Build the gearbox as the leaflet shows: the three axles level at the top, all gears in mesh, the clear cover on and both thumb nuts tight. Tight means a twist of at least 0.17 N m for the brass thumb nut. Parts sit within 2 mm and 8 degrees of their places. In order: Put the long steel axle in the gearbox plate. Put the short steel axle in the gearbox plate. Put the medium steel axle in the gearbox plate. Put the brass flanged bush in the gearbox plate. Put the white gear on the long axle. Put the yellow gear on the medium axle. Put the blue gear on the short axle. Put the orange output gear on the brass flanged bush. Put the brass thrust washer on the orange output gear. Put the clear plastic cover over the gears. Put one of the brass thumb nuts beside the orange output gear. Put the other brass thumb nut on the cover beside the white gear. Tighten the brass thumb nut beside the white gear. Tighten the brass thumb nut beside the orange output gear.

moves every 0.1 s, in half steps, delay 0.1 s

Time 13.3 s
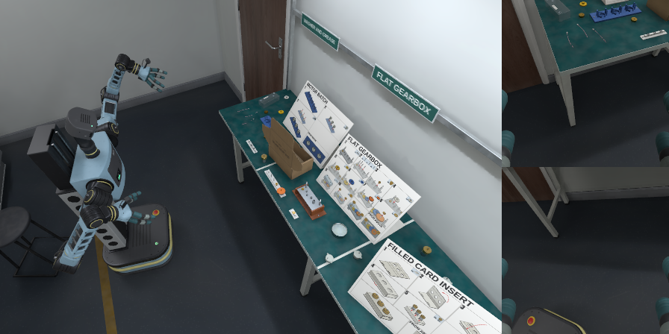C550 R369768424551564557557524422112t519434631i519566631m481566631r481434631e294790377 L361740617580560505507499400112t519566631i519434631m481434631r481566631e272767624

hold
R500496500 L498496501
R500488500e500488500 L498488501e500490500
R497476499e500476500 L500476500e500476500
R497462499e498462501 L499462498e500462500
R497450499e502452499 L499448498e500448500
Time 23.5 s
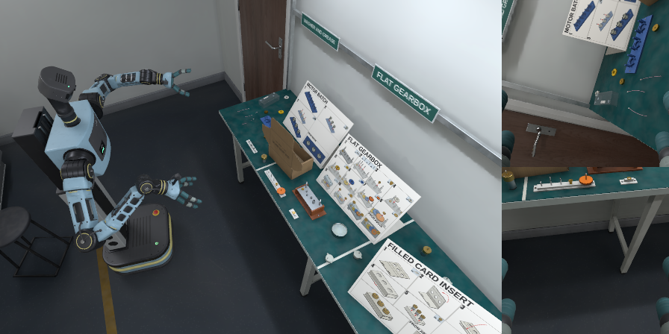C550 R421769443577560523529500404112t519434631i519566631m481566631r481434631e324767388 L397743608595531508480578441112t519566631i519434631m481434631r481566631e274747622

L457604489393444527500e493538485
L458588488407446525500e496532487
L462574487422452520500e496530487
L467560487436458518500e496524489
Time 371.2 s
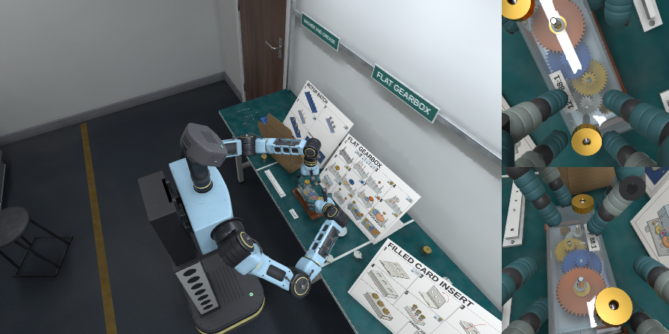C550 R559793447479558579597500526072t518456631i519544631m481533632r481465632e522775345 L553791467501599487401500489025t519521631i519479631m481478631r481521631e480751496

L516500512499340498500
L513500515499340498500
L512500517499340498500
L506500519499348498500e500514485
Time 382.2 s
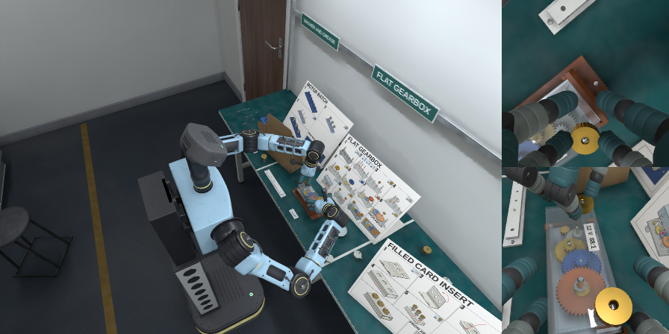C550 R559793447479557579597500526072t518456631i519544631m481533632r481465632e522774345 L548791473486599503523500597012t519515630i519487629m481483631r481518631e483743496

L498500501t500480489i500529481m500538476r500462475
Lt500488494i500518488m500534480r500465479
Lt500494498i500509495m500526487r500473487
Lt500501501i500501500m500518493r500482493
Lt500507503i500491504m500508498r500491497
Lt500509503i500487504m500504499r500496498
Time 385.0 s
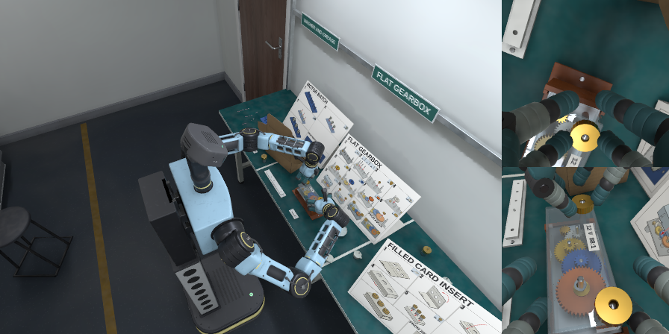C550 R559793447479557579597500526072t518456631i519544631m481533632r481465632e522774345 L549791474490599509570500572011t519515630i519487629m481483631r481517631e483742496

Lt500481489i500527482r500462476
L493498504502492499500t500492495i500513491m500529484r500471484
L491498505502480499500t500506502i500494502m500510496r500490496
L489498499500446500500t500516504i500480506m500497500r500504500
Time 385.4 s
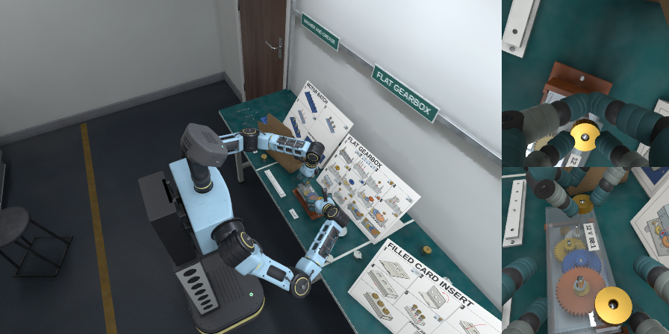C550 R559793447479557579597500526072t518456631i519544631m481533632r481465632e522775345 L549791474490599509569500572000t519507626i519497624m481484630r481516631e483742496

L487498493500408500500t500516505i500478507m500495501r500505501
L488498487500378500500t500511503i500483505m500495500r500505500
L490500482500364500500i500493502m500496500r500504500
L496500480500360500500t500500501m500498500r500501500e500512494
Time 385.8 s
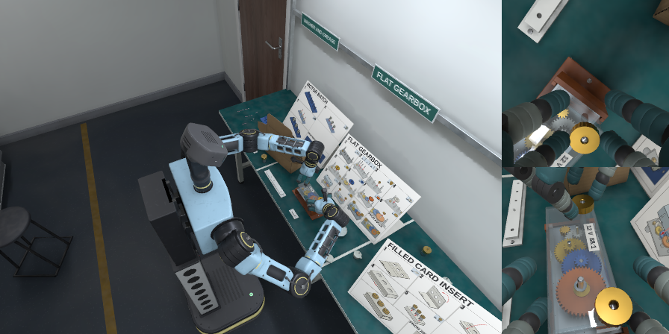C550 R559793447479558579597500526072t518456631i519544631m481533632r481465632e522774345 L548791473488599505537500593028t519523631i519479630m481480631r481520631e483743496

L498500482498360501500t500499500m500500501
L503498482498358501500i500501500m500501500
L505498484498364501500
L505498488498400501500t500499500m500501500
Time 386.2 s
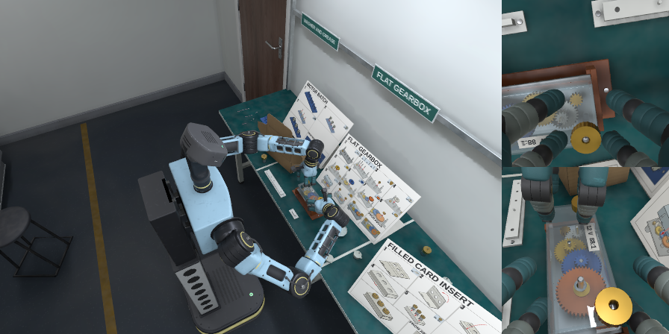C550 R559793447479557579597500526072t518456631i519544631m481533632r481465632e522774345 L548791470488599495463500593029t519523631i519477631m481478631r481521631e482746496

L502498493500442500500
Lt500499500i500501500
hold
hold
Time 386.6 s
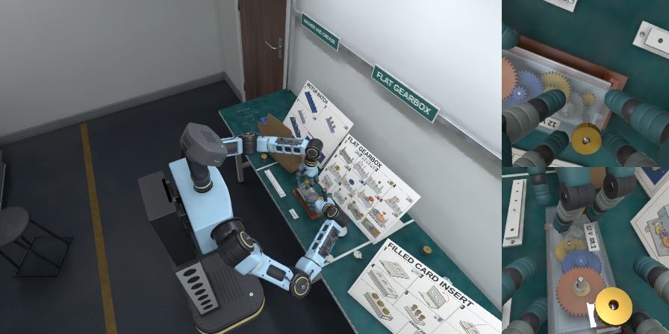C550 R559793447479557579597500526072t518456631i519544631m481533632r481465632e522774345 L549791468490599490428500569028t519522631i519478631m481479631r481521631e481748496

hold
L498500501t500495500i500505500m500505500r500495500
Li500510500
Lt500495500i500506501m500505500r500495500
L498502501500502500500t500494500i500504501m500501500r500500499
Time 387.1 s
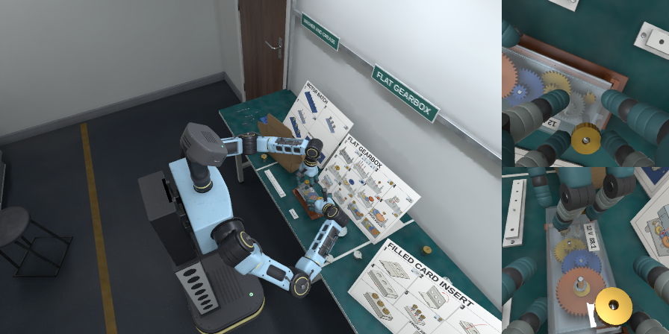C550 R559793447479557579597500526072t518456631i519544631m481533632r481465632e522774345 L549791468491599490427500569017t519517631i519484631m481482631r481520632e481748496

Lt500497499i500502499m500505498r500495498
Lt500490496i500515493m500517493r500482493
Lt500483491i500527485m500530485r500468485
L496500499t500479487i500533477m500538476r500460476
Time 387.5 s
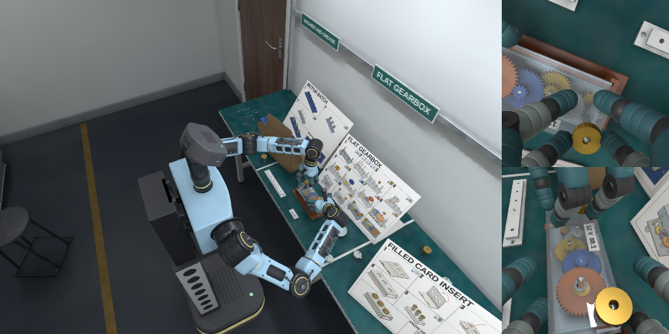C550 R559793447479557579597500526072t518456631i519544631m481533632r481465632e522774345 L549791468491599490428500569007t519512630i519489630m481483631r481519631e481748496

Lt500486491i500522485m500535479r500464479
Lt500493496i500512492m500527486r500472486
Lt500499500i500503498m500518493r500481493
Lt500506502i500494502m500508497r500491497
Lt500508503i500490504m500504499r500495499
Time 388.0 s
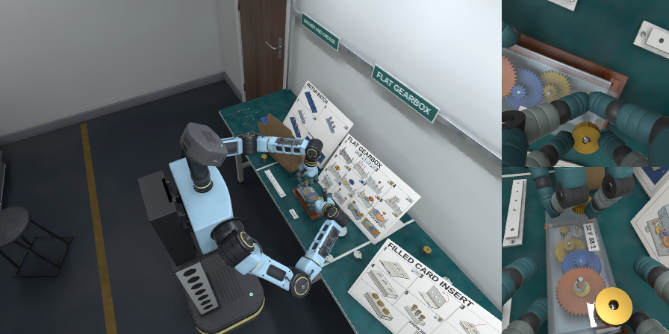C550 R559793447479558579597500526072t518456631i519544631m481533632r481465632e522774345 L549791468491599490428500569000t519508628i519496626m481484631r481518631e481748496

Li500491503
Lt500496498i500505497m500516494r500483493
Lt500484492i500522487m500530485r500469484
Lt500478488i500531479m500539476r500460475
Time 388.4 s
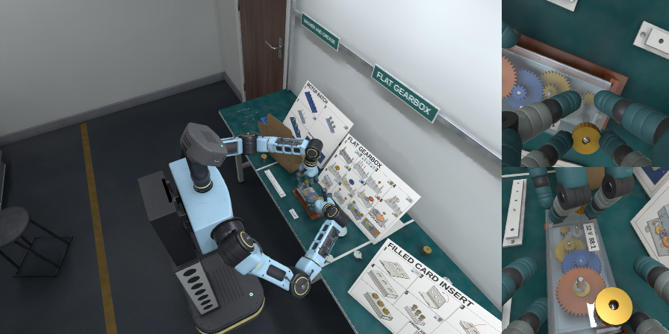C550 R559793447479557579597500526072t518456631i519544631m481533632r481465632e522774345 L549791468491599490428500569003t519511629i519492627m481483631r481518631e481748496

Lt500485491i500522485m500537477r500462477
Lt500492496i500512493m500529485r500470485
L496500499500510500500t500498499i500503498m500520491r500479491
L494500502500528500500t500505502i500494502m500510496r500489496
L493500504500546500500t500509504i500488505m500504499r500495499
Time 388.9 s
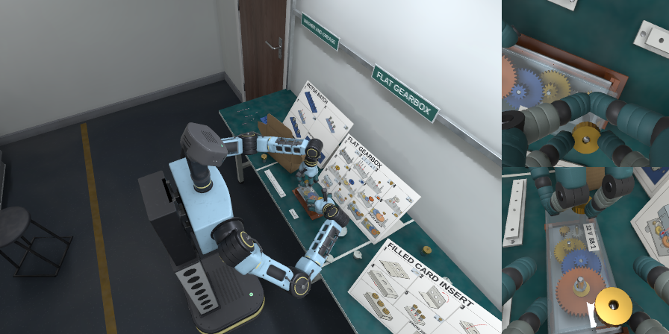C550 R559793447479558579597500526072t518456631i519544631m481533632r481465632e522774345 L549791468491599490428500570000t519508627i519497625m481484631r481518631e481748496

L492500507500558500500t500508503
L492500509498564501500t500495498i500506497m500519492r500480492
L492500509501564502500t500482491i500525486m500532483r500467482
L494500508501554502500t500477488i500531479m500538476r500461476
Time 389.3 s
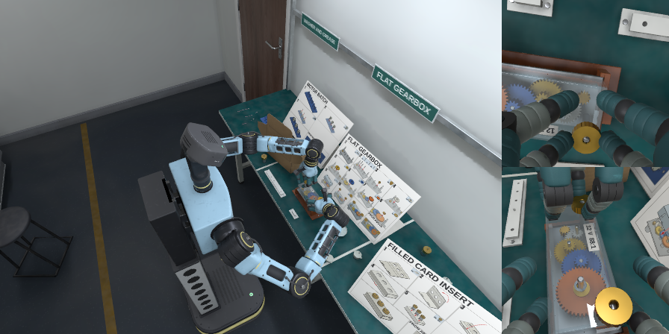C550 R559793447479557579597500526072t518456631i519544631m481533632r481465632e522774345 L548791469489599493450500586010t519515630i519488629m481484631r481518631e482747496

L495500506500536500500t500485491i500522484r500462476
Lt500491495i500514491m500530483r500468483
L496500501500508500500t500497499i500505497m500522490r500477489
Lt500504502i500496502m500513496r500486495
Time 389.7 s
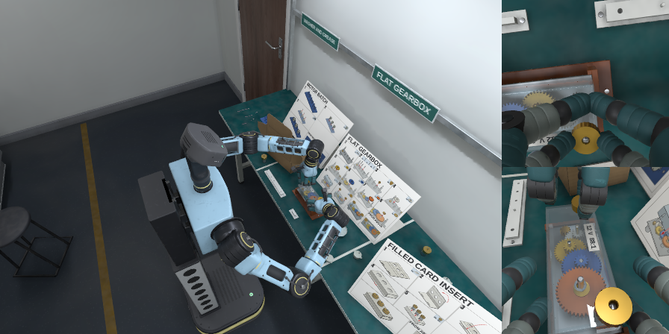C550 R559793447479557579597500526072t518456631i519544631m481533632r481465632e522774345 L548791470487599496471500596000t519508626i519498624m481485630r481517631e482746495

Lt500509504i500487505m500504499r500496499
Lm500504499
Lt500500499i500499500m500512496r500487495
Lt500486493i500519490m500527487r500472486
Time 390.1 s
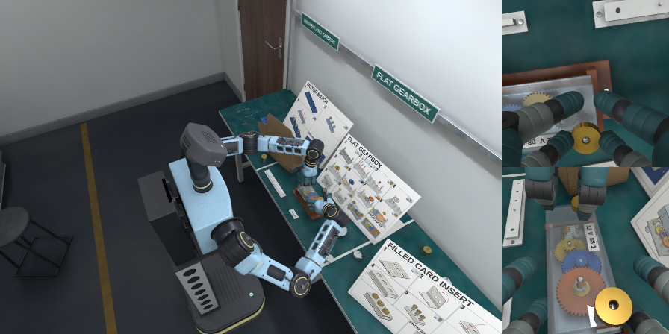C550 R559793447479557579597500526072t518456631i519544631m481533632r481465632e522774345 L548791470487599496472500596010t519515630i519489628m481483631r481518631e482746495

Lt500477487i500532479m500538476r500460475
Lt500482490i500526482
Lt500489495i500516490m500533481r500466481
Lt500496499i500508496m500525488r500474488
Lt500502501i500499500m500516493r500483493
Lt500508503i500490504m500506498r500493498
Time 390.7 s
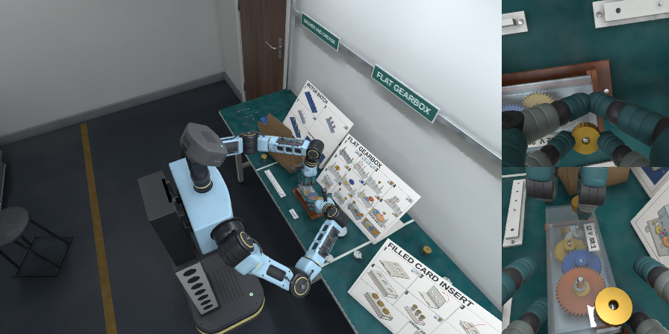C550 R559793447479557579597500526072t518456631i519544631m481533632r481465632e522774345 L548791470487599496472500596000t519508627i519497625m481484631r481517631e482746495

L496500501500506500500t500509504i500488505m500504499r500495499
L497500503500524500500t500505503i500492504m500506499r500493498
L495500506500542500500t500491496i500511495m500521491r500477490
L496500508500556500500t500479489i500528483m500534480r500464479
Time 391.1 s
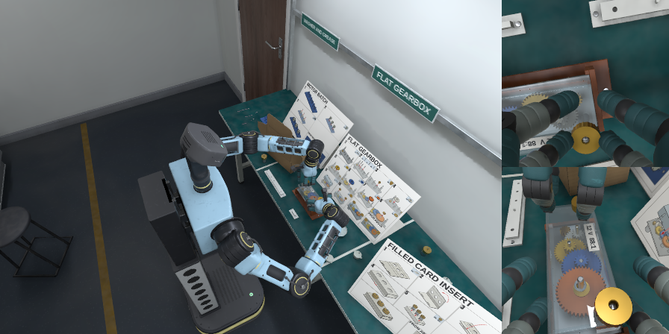C550 R559793447479557579597500526072t518456631i519544631m481533632r481465632e522774345 L548791471487599497480500598008t519514630i519489628m481483631r481518631e482746495

L497500509500562500500t500478487i500530479m500538475r500461475
L495500510500566500500t500486492i500521485m500537477r500462476
L492498509501560502500t500493497i500512493m500529485r500471485
L492498507501542502500t500499499i500503498m500520491r500480491
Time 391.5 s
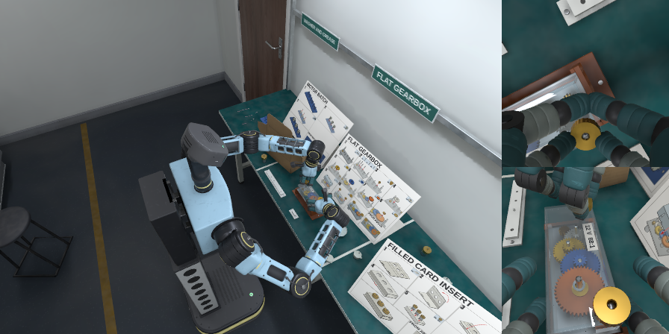C550 R559793447479557579597501526072t518456631i519544631m481532632r481464632e522774345 L549791472487599501509500600000t519507626i519497624m481485630r481516630e483745495

L492500507501524502500t500505502i500494502m500510496r500490496
L491500505t500509504i500487505m500503499r500497499
hold
Lt500499500i500501500m500514495r500486495
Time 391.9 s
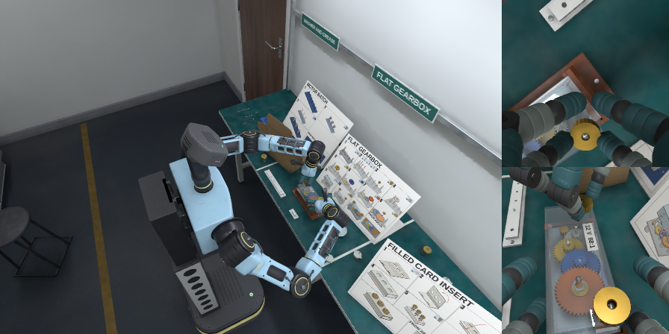C550 R559793447479557579597500526072t518456631i519544631m481532632r481464632e522774345 L548791472486599503523500597011t519515630i519488628m481482631r481518631e483744495

Lt500485493i500521489m500529486r500472486
Lt500477487i500532479m500539476r500462476
Li500526482
Lt500490495i500515491m500533482r500468482
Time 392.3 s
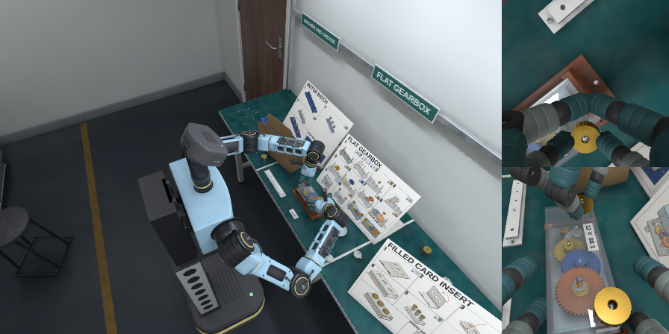C550 R559793447479557579597500526072t518456631i519544631m481532632r481464632e522774345 L548791472486599503524500597000t519508627i519497624m481484630r481516631e483744495

Lt500496499i500507497m500524489r500476489
Lt500502501i500498501m500515494r500485494
Lt500509504i500489505m500506499r500495499
Lt500509503i500488505m500504499r500496499
Lt500504502i500494503m500508498r500493498
Lt500489495i500514493m500523489r500477489
L497500503500514500500t500478489i500529482m500536479r500464479
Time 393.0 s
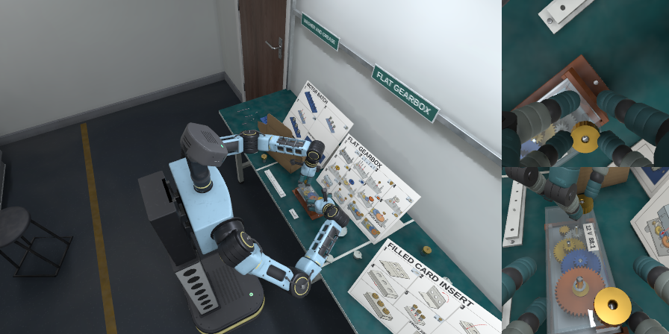C550 R559793447479557579597500526072t518456631i519544631m481532632r481464632e522774345 L548791472486599503524500597012t519516630i519488629m481483631r481517631e483744495

L498500507500532500500t500479488i500529480m500538476r500462476e501490502
L499500509500550500500t500486492i500520486m500537477r500463477
L499500509500558500500t500492496i500512492m500530484r500471484
L501500510502564499500t500499500i500503498m500521491r500480491
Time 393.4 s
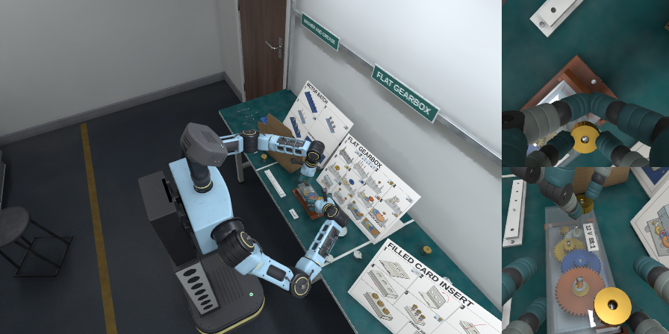C550 R559793447479557579597500526072t518456631i519544631m481532632r481464632e522774345 L548791473487599505540500592000t519507626i519498624m481484630r481516631e483743496

L501500510502564499500t500505502i500494502m500512496r500489496
L502500508500552500500t500510504i500487505m500504499r500496499
L500500506500534500500t500508503m500505499
L497500505t500499500i500501500m500515495r500486495
